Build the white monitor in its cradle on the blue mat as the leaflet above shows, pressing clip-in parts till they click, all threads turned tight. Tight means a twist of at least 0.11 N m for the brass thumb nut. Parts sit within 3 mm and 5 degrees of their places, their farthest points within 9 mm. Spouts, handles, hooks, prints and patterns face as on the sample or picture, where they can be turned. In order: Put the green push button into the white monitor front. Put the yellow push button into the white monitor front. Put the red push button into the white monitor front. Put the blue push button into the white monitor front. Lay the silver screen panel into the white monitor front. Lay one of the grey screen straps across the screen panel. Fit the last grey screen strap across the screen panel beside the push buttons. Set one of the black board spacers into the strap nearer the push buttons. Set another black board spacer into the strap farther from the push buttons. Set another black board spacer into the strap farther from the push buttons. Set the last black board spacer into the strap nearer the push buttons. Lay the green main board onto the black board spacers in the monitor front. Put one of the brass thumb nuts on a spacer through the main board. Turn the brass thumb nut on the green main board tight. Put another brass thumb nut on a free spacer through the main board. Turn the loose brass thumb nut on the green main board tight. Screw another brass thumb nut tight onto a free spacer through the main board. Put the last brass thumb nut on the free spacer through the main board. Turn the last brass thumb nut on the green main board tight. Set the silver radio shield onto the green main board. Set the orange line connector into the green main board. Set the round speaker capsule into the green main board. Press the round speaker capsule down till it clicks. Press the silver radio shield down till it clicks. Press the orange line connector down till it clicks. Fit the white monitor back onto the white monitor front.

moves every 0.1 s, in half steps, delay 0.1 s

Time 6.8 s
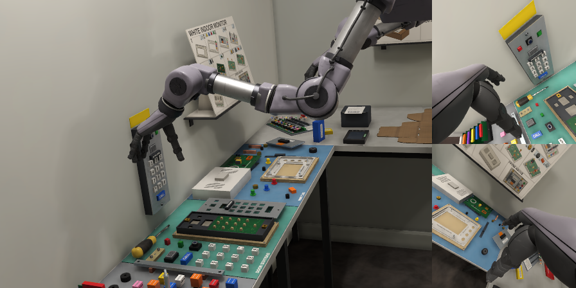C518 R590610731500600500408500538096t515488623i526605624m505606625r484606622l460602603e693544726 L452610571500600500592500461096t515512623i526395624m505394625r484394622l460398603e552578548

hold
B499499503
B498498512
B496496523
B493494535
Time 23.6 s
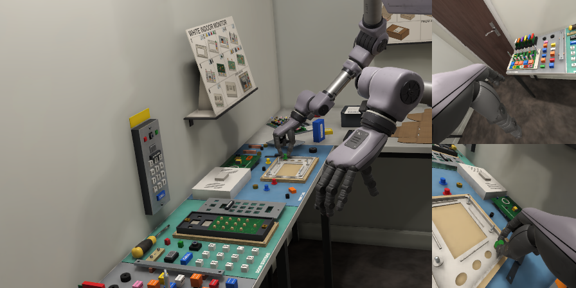C518 R548672725495599485400494496001t515534625i521556626m505544566r488542558l472540553e636573733 L551610478500600500593500536096t515512623i526395624m505394625r484394622l460398603e639578531

R500500500498500500500
hold
hold
hold
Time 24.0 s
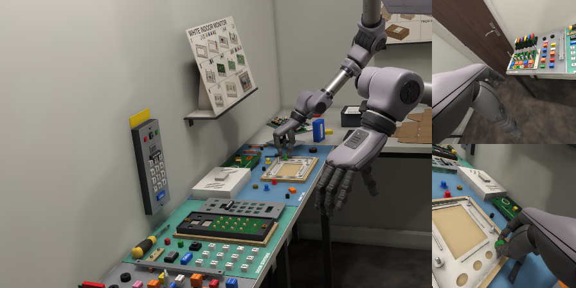C518 R548672725495598483400494496001t515534625i521556626m505544566r488542558l472540553e636573733 L551610478500600500593500536096t515512623i526395624m505394625r484394622l460398603e639578531

R500504500
R500508500
R500508500
R500508500
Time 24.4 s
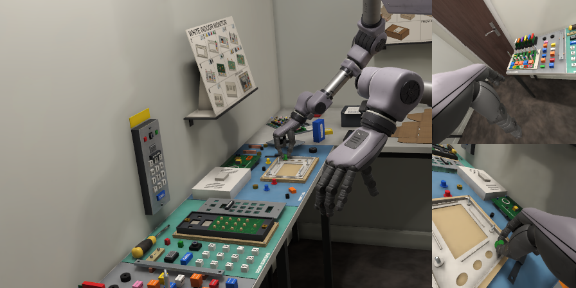C518 R548673725495598483400494497001t515534625i521556626m505544566r488542558l472540553e635573732 L551610478500600500593500536096t515512623i526395624m505394625r484394622l460398603e639578531

R500506500
hold
R500502500
hold
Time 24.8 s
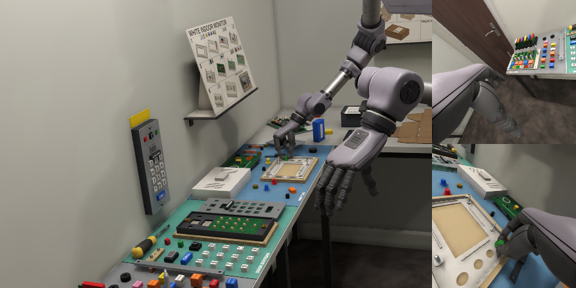C518 R548674725495598483400494496001t515534625i521556626m505544566r488542558l472540553e635574732 L551610478500600500593500536096t515512623i526395624m505394625r484394622l460398603e639578531

Ri499492497
hold
hold
R500502500
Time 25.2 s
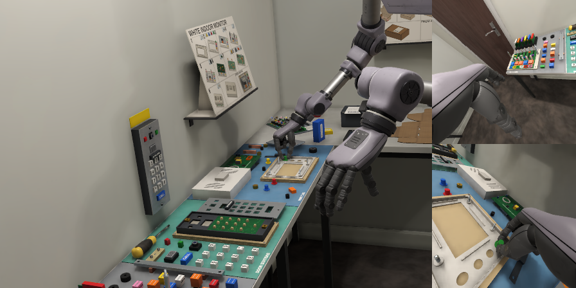C518 R548674725495598483400494497001t516535625i521557626m505544566r488542558l472540553e635574732 L551610478500600500593500536096t515512623i526395624m505394625r484394622l460398603e639578531

hold
R500502500
hold
hold
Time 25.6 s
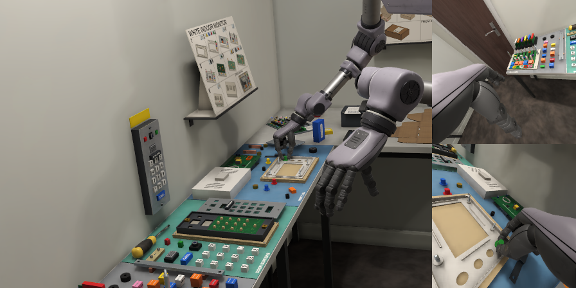C518 R548674725495598483400494497001t516535625i521557626m505544566r488542558l472540553e635574732 L551610478500600500593500536096t515512623i526395624m505394625r484394622l460398603e639578531

Rt500504499i499495499
R500502500500502500500t499500500i500499500
Rt500499500i500501500
R502500500500500500500
R502500500t500498500i500501499
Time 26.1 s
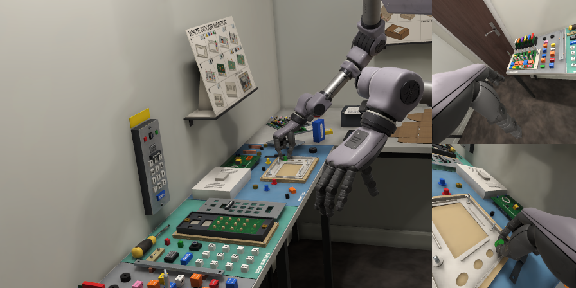C518 R548674725495598483400494497002t515534625i521559627m505544566r488542558l472540553e635574731 L551610478500600500593500536096t515512623i526395624m505394625r484394622l460398603e639578531

R500498500
R500486498502498500500t500494500i500505500
R496474500504496500500t500493500i501507500m500500504r500499504l500499503
R482468502506492499500t500496500m500500506r500499505l500499504
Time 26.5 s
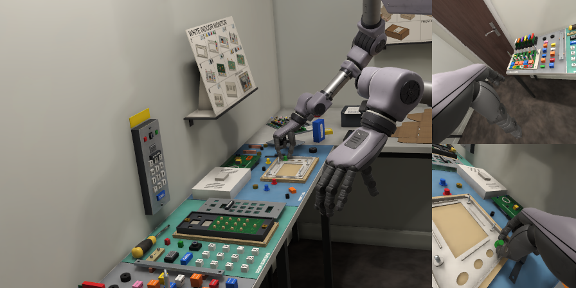C518 R548672725495599484400495496007t515530625i522562626m505544566r488542558l472540553e636572733 L551610478500600500593500536096t515512623i526395624m505394625r484394622l460398603e639578530

R464468504510488499500i500502500m500500506r500499505l500499504
R444476505514486496500m500500504r500499504l500499503
R434484506516484496500l500499502
R440498505514484496500m500500502
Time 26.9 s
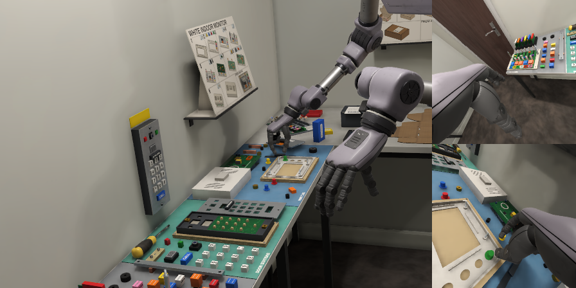C518 R540666726498600492401497487012t515527625i522565626m505544573r489540565l473538558e628572735 L551610478500600500593500536096t515512623i526395624m505394625r484394622l460398603e639578531

R456510505512488499500m500500501r500500501l500500501
R478520503508492499500
R492524499506496499500
R500518500
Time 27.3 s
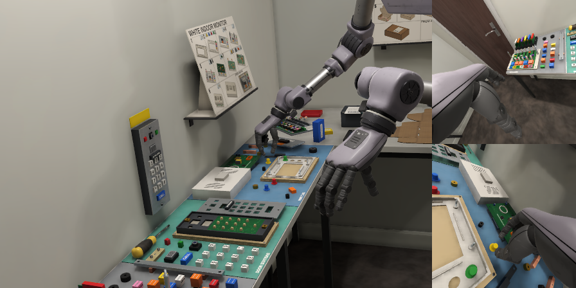C518 R532669727500600499402500479012t515528625i522565626m505544574r489540566l473538559e622575731 L551610478500600500593500536096t515512623i526395624m505394625r484394622l460398603e639578531

hold
R500502500
hold
hold
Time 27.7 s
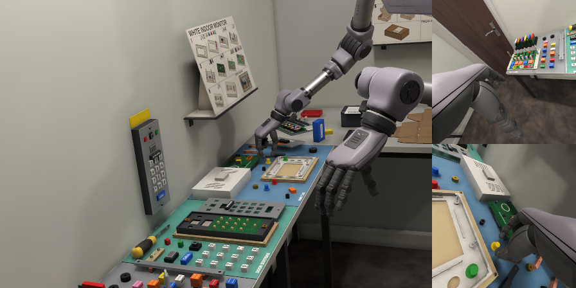C518 R532671727500600500402500479012t515528625i522565626m505544574r489540566l473538559e622576730 L551610478500600500593500536096t515512623i526395624m505394625r484394622l460398603e639578531

hold
R500510500
R500518498
R500520498
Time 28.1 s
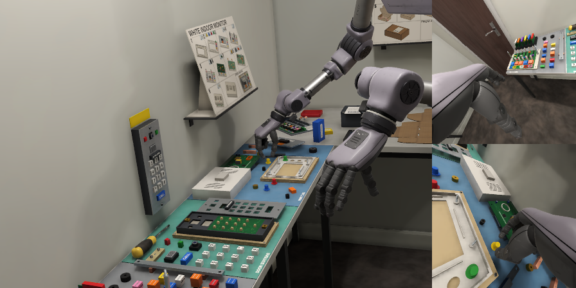C518 R532672727500600500402500479012t515528625i522565626m505544574r489540566l473538559e621577729 L551610478500600500593500536096t515512623i526395624m505394625r484394622l460398603e639578531

R500516500
R500510500
hold
hold
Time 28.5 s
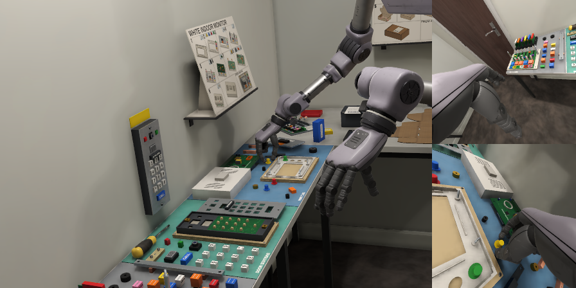C518 R532675727500600500402500479012t515528625i522565626m505544574r489540566l473538559e620578727 L551610478500600500593500536096t515512623i526395624m505394625r484394622l460398603e639578531

hold
Rt500505500i500495500
Rt500507500i500493500
Ri500493499
Rt500506499i500493499
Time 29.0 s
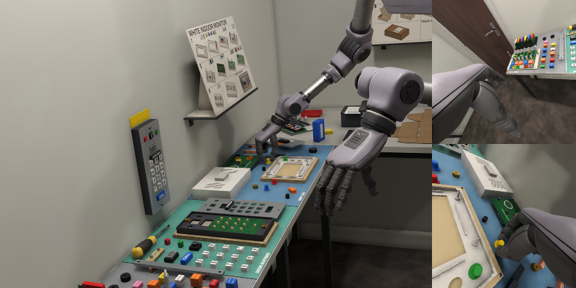C518 R532675727500600500402500479003t515533625i521559626m505544574r489540566l473538559e620578727 L551610478500600500593500536096t515512623i526395624m505394625r484394622l460398603e639578531

Rt500506500i500494500
Rt500504499i500496499
Rt501507497i500493497m500500497r500500497l500500498
hold
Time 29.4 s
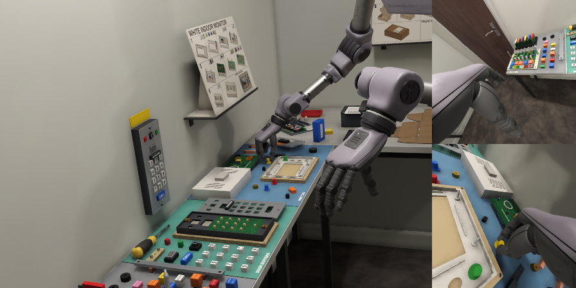C518 R532675727500600500402500479001t514535625i521557626m505544573r489540565l473538559e620578727 L551610478500600500593500536096t515512623i526395624m505394625r484394622l460398603e639578531

R500492500t501510497i499491497m500500497r500500497l500500497
R500478500t502510498m500500497r500500497
R508466499500504500500
R524458495500508500500m500500497r500500497l500500498
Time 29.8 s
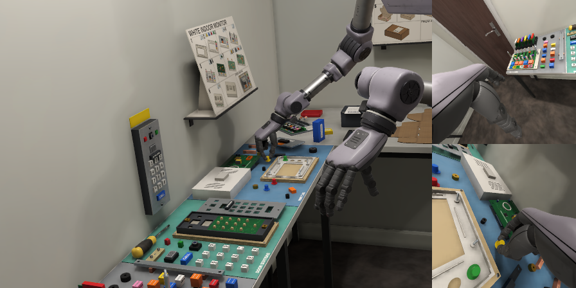C518 R532671727500600500402500480000t514536624i521557626m505544569r489540561l473538556e622576730 L551610478500600500593500536096t515512623i526395624m505394625r484394622l460398603e639578530

R547464488498514502500
R574480479498518502500i499490497m500500497r500501498l500501498
R591494471498522502500
R595498471498526504500
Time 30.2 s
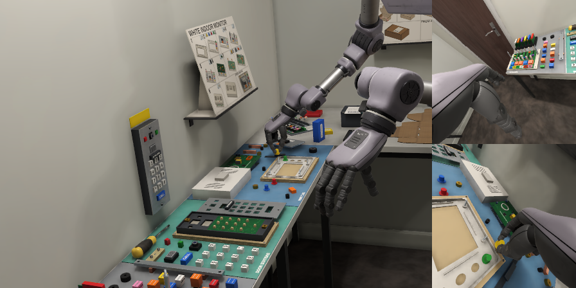C518 R546665723499600500400499492000t514536625i521557626m505544566r488541559l473539554e638572733 L551610478500600500593500536096t515512623i526395624m505394625r484394622l460398603e639578530

R593500473498524504500
R587502473496522502500
R574508477496518502500
R547518486498514502500
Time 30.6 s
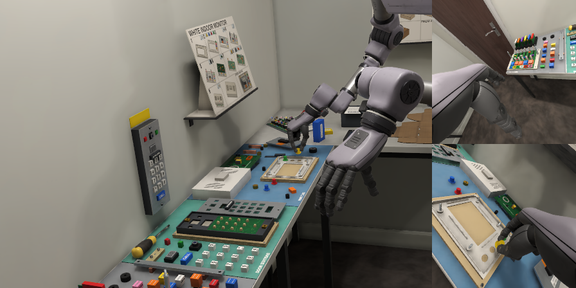C518 R564666718496600499400496509000t514536625i521557626m505544566r488541559l473539554e652569730 L551610478500600500593500536096t515512623i526395624m505394625r484394622l460398603e639578530

R525526493
R510530497500504500500t504508498i499491497r500501500l500501499
R502524500t503506498i499492497m500500501
Rr500500501l500500501
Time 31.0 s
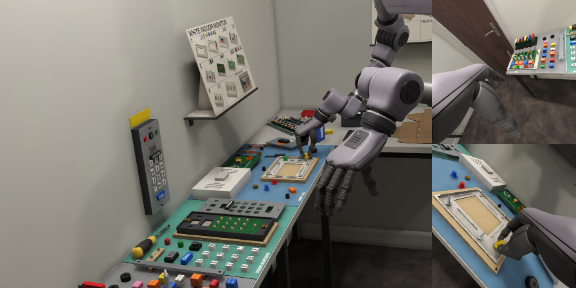C518 R567671717495600499401496513000t515535625i521557626m505544566r488542558l472539553e653571726 L551610478500600500593500536096t515512623i526395624m505394625r484394622l460398603e639578531

R500504502m500500502
Rr500499501
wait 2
R498502500
R498504498
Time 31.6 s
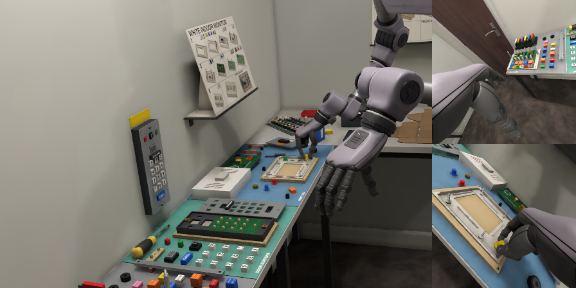C518 R567672717496600499401496513001t515534625i521556626m505544568r488541560l473539554e653572726 L551610478500600500593500536096t515512623i526395624m505394625r484394622l460398603e639578531

R500506498
R500508500
R500506500
hold
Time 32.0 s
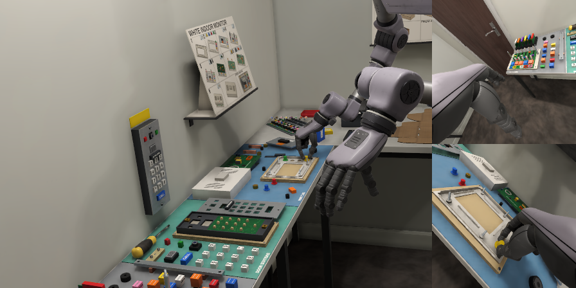C518 R567673717496600499401496513001t515535625i521556626m505544568r488541560l473539554e652572726 L551610478500600500593500536096t515512623i526395624m505394625r484394622l460398603e639578531

hold
hold
R500500500500502500500t502506499i500495498
Rt501502500i500498500
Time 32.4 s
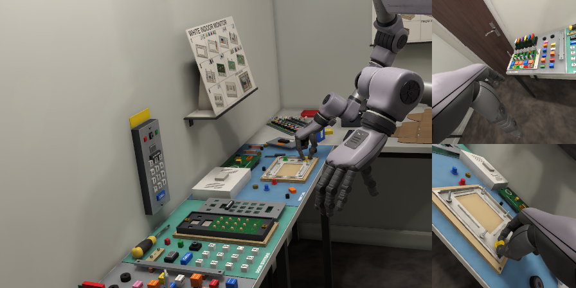C518 R567673717496600499401496513001t515535625i521556626m505544568r488541560l473539554e652573725 L551610478500600500593500536096t515512623i526395624m505394625r484394622l460398603e639578531

Rt500499500i500501500
hold
Rt500499500
R500496500t500499500i500501500
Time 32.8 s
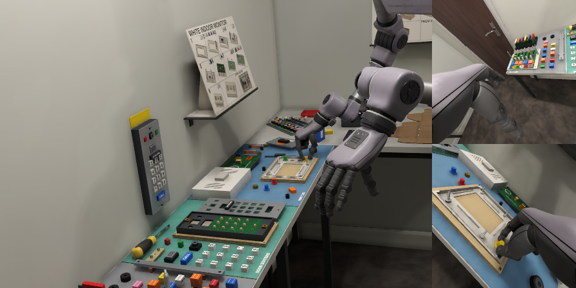C518 R567673717496600499401496514003t515533625i521558626m505544568r488541560l473539554e652573725 L551610478500600500593500536096t515512623i526395624m505394625r484394622l460398603e639578531

R498484500t500497500i500503500
R496472497t500494500i500507500m500500502r500500502l500499502
R479468478500504500500m500500504r500499504l500499503
R462472454500506498500t500498499m500500505r500499505l500499504
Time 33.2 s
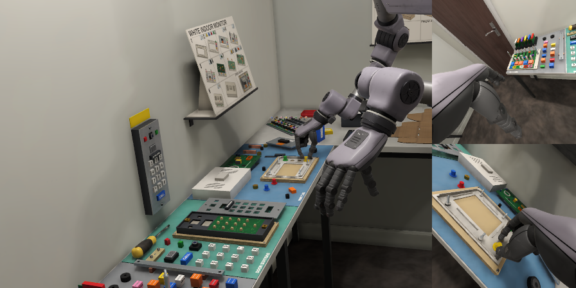C518 R567669716496600499401496514009t515529625i522563626m505544569r489541561l473538556e654572725 L551610478500600500593500536096t515512623i526395624m505394625r484394622l460398603e639578530

R446480432500506498500i500501499m500500504
R436486421500508498500r500500502
R432490418502508498500r500500501l500500501
R430490416502508498500m500500501r500500501
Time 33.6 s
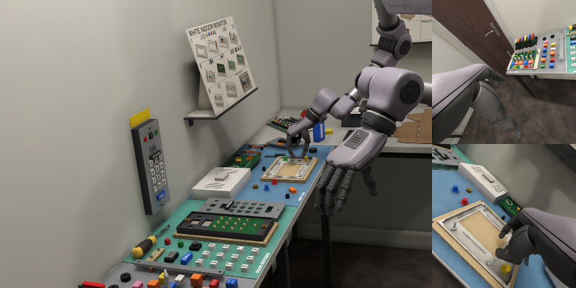C518 R555665702497600499402497520011t515528624i522565625m505544574r489540565l473538559e650582711 L551610478500600500593500536096t515512623i526395624m505394625r484394622l460398603e639578531

R432490419500510496500
R432490419500510496500
R435492425502508498500
R441496430502508498500
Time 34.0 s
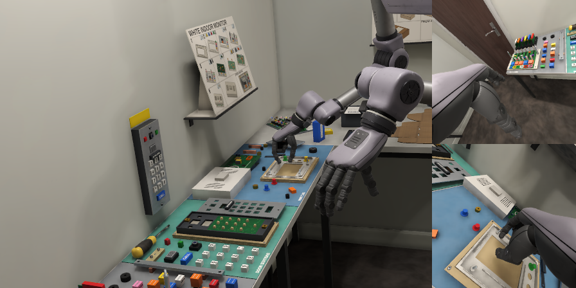C518 R540663684499600500403499526011t515528624i522565625m505544574r489540566l473538559e639590692 L551610478500600500593500536096t515512623i526395624m505394625r484394622l460398603e639578531

R458512449
R474530469500504500500
R488536487
R496532497
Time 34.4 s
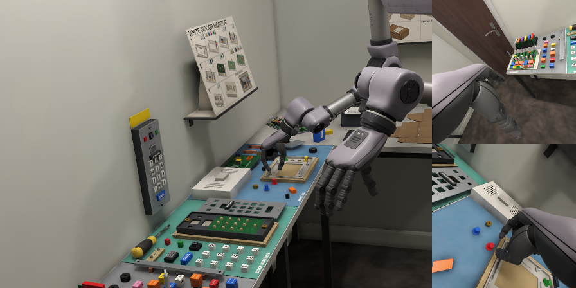C518 R532667674500600500405500530011t515528624i522565625m505544574r489540566l473538559e631593683 L551610478500600500593500536096t515512623i526395624m505394625r484394622l460398603e639578531

R500520500
R500508500
R500502500
hold
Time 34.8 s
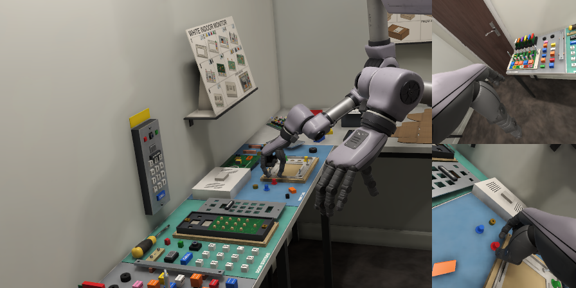C518 R532671674500600500405500530011t515528624i522565625m505544574r489540566l473538559e630593683 L551610478500600500593500536096t515512623i526395624m505394625r484394622l460398603e639578531

hold
R498508500
R498518498
R500522498
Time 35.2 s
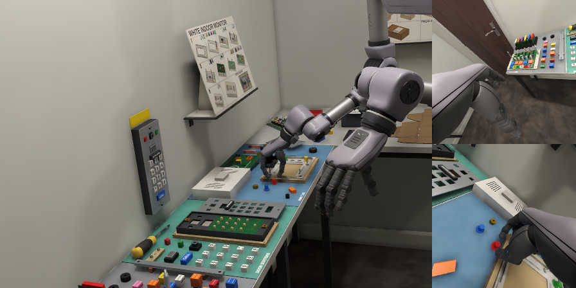C518 R532672674500600500405500530011t515528624i522565625m505544574r489540566l473538559e629593683 L551610478500600500593500536096t515512623i526395624m505394625r484394622l460398603e639578531

R502518500
R500510500
hold
R500500500
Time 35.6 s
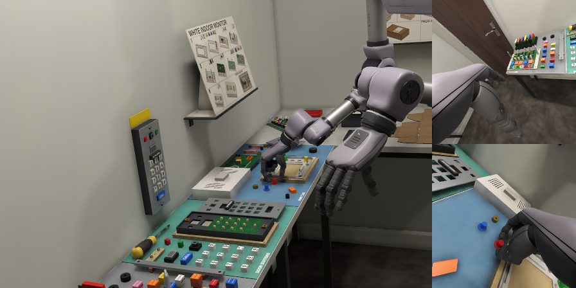C518 R532675674500600500405500530011t515528624i522565625m505544574r489540566l473538559e628593682 L551610478500600500593500536096t515512623i526395624m505394625r484394622l460398603e639578531

hold
Rt500501500
Rt501504500i500496500
hold
Rt500503500i500496500
Rt500503500i500496500
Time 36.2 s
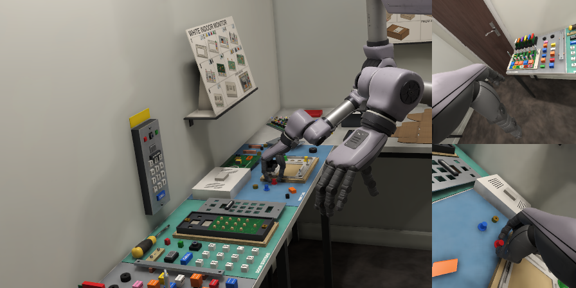C518 R532675674500600500405500530005t515532624i522561625m505544574r489540566l473538559e628593682 L551610478500600500593500536096t515512623i526395624m505394625r484394622l460398603e639578531

Ri500496500
Rt500503500i500496500
Rt500503500i500496500
Rt500502499i500497499
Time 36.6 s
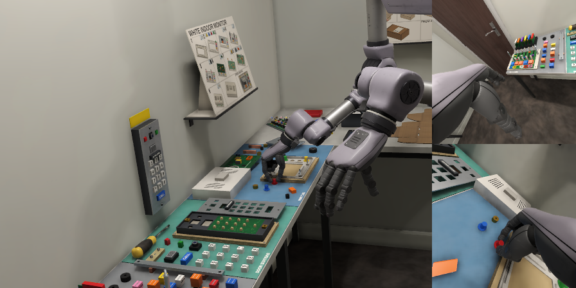C518 R532675674500600500405500530002t515534624i521558626m505544574r489540566l473538559e628593682 L551610478500600500593500536096t515512623i526395624m505394625r484394622l460398603e639578531

Rt501505498i500495497m500500497r500500497l500500498
R500498500
R500484500t501507498i500494498m500500497r500500497l500500497
R500470504500498500500t501506499m500500497r500500497
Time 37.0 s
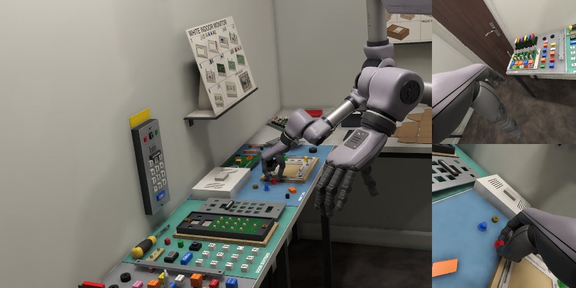C518 R532674674500600500405500530001t515534624i521557625m505544571r489540563l473538557e628593683 L551610478500600500593500536096t515512623i526395624m505394625r484394622l460398603e639578531

R508460519500494500500m500500497l500500498
R519458540500492500500m500500497r500500497l500500498
R532472565500488502500
R542490584498484502500m500500497r500501498l500501498
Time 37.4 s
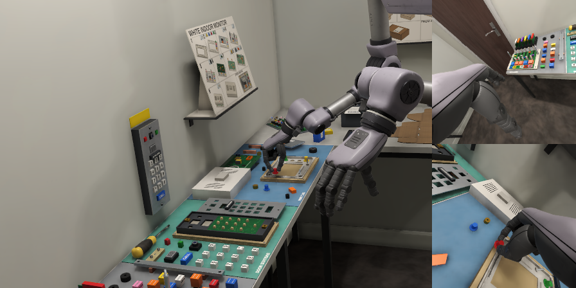C518 R536666682499600500403499524001t515534624i521557625m505544568r489540560l473538555e635591692 L551610478500600500593500536096t515512623i526395624m505394625r484394622l460398603e639578530

R546500595498482502500
R546498597500480502500
R546498597500480504500
R546498595498482504500
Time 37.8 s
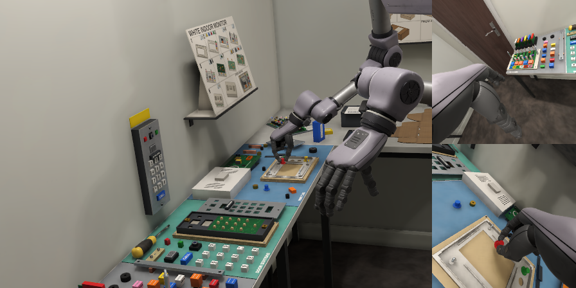C518 R545665702497600499401497510001t515534624i521557625m505544566r488541559l473539553e643582715 L551610478500600500593500536096t515512623i526395624m505394625r484394622l460398603e639577530

R543500590498484502500
R540502584500484502500
R532510563500488502500
R521522540500492500500
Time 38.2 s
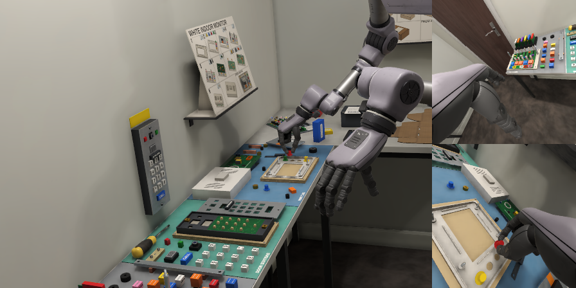C518 R553666720496600498400496498001t515534624i521557625m505544566r488541559l473539553e645572730 L551610478500600500593500536096t515512623i526395624m505394625r484394622l460398603e639577530

R508528517500494500500
R503528506
R500520500
hold
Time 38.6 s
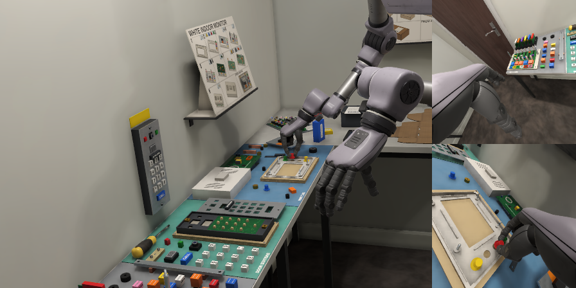C518 R555671722496600498400496496001t515534624i521557625m505544566r488541559l473539553e643574729 L551610478500600500593500536096t515512623i526395624m505394625r484394622l460398603e639578531

hold
R500500500
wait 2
R500502500
R500506500
R500508498
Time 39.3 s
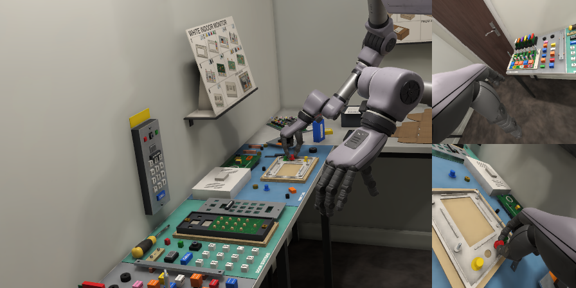C518 R555672722496600498400496496001t515534624i521557625m505544566r488541559l473539553e643574728 L551610478500600500593500536096t515512623i526395624m505394625r484394622l460398603e639578531

R500506498
R500504500
hold
hold
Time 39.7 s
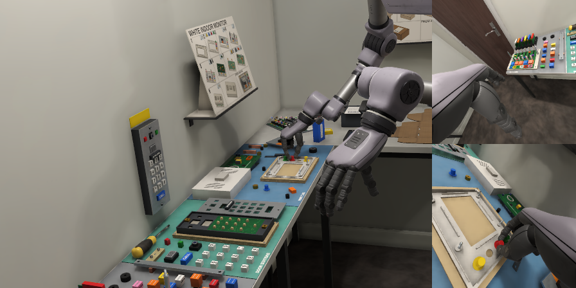C518 R555673722496600498400496496001t515535624i521557625m505544566r488541559l473539553e643575727 L551610478500600500593500536096t515512623i526395624m505394625r484394622l460398603e639578531

hold
R500502500
hold
R500502500
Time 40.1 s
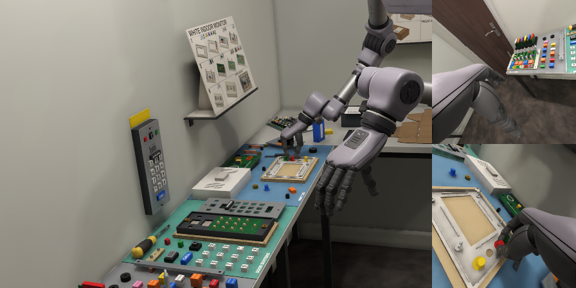C518 R555673722496600498400496496001t515535624i521557625m505544566r488541559l473539553e642575727 L551610478500600500593500536096t515512623i526395624m505394625r484394622l460398603e639578531

R502502500
hold
hold
hold
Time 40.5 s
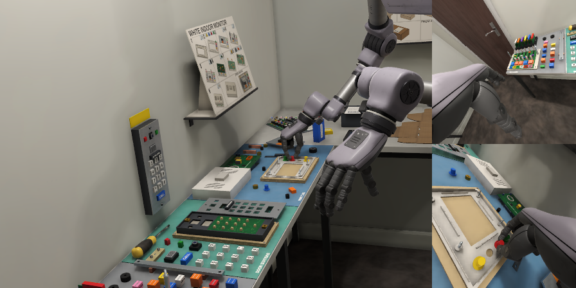C518 R555673722496600498400496496001t515535624i521557625m505544566r488541559l473539553e643575727 L551610478500600500593500536096t515512623i526395624m505394625r484394622l460398603e639578531

Rt501503499i500497499
R500502500500502500500t500499500i500499500
Ri500501500
R500500500i500501500
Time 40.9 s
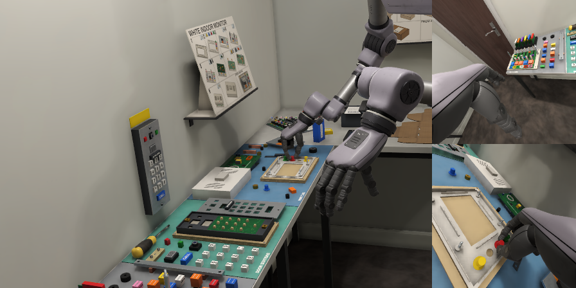C518 R555673722496600498400496497002t514533624i521558625m505544566r488541559l473539553e643575727 L551610478500600500593500536096t515512623i526395624m505394625r484394622l460398603e639578531

Rt500499500i500501500
R500496500i500501500
R500484500500498500500t500495500i500506500
R498474496500496500500m500500504r500499504l500499503
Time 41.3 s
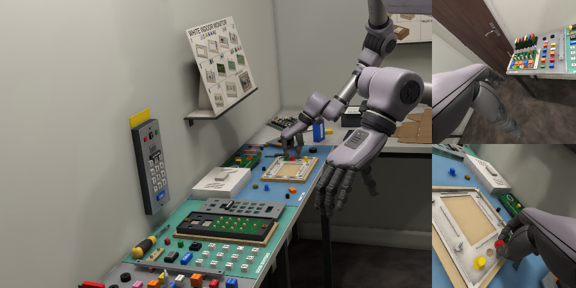C518 R555672722496600498400496496005t514532624i522560625m505544566r488541559l473539553e643574728 L551610478500600500593500536096t515512623i526395624m505394625r484394622l460398603e639578530

R485470478500496500500m500500506r500499505l500499504
R474474453500496500500m500500506r500499506l500499505
R463484426500494498500t501499500m500500504
R455492413502494498500m500500503r500500502l500500502
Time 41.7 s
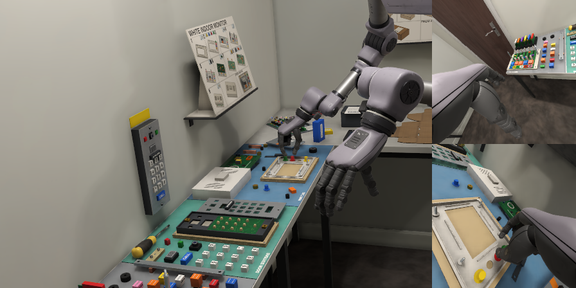C518 R550667713496600498400496493011t515528624i522565625m505543572r489540565l473537558e643576726 L551610478500600500593500536096t515512623i526395624m505394625r484394622l460398603e639578531

R451496409502494498500
R453496411500492498500
R451496411500492498500r500500501
R451496409502492498500
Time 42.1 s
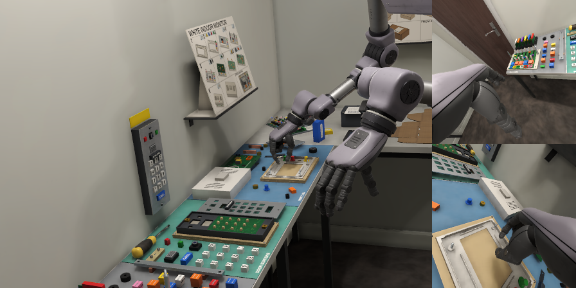C518 R540666693498600499401497488011t515528624i522565625m505543574r489540566l473538559e638585711 L551610478500600500593500536096t515512623i526395624m505394625r484394622l460398603e639578531

R453496411502492498500
R451496409500492498500
R453496411500492498500
R454498415500494498500
